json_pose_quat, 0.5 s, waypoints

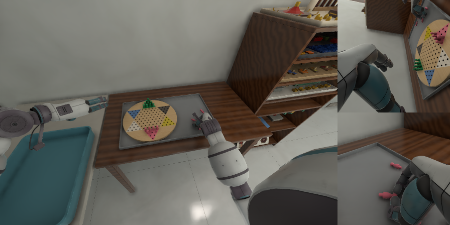R 599 -451 4, 52 18 -84, 33 -94 0, 0, tips 25 45 132, 27 72 134, 8 55 79. L 730 113 266, 72 -24 -66, 12 97 -22, 119, tips 21 14 152, 30 -130 154, 6 -130 154. Base. Camera 186 -35 686, 62 -30 -72, -44 -90 0
{"right": {"position": [0.599, -0.451, 0.004], "rotation": [0.049, -0.945, -0.162, -0.281], "gripper": 0.000, "thumb": [0.025, 0.045, 0.132], "index": [0.027, 0.072, 0.134], "middle": [0.008, 0.055, 0.079]}, "left": {"position": [0.730, 0.113, 0.266], "rotation": [0.395, 0.012, 0.910, -0.124], "gripper": 0.119, "thumb": [0.021, 0.014, 0.152], "index": [0.030, -0.130, 0.154], "middle": [0.006, -0.130, 0.154]}, "base": [0.000, 0.000, 0.000]}

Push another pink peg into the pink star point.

{"right": {"position": [0.601, -0.452, 0.025], "rotation": [0.048, -0.945, -0.163, -0.280], "thumb": [0.026, 0.053, 0.129], "index": [0.028, 0.064, 0.130]}, "left": {"position": [0.730, 0.112, 0.266], "thumb": [0.021, 0.013, 0.152]}}
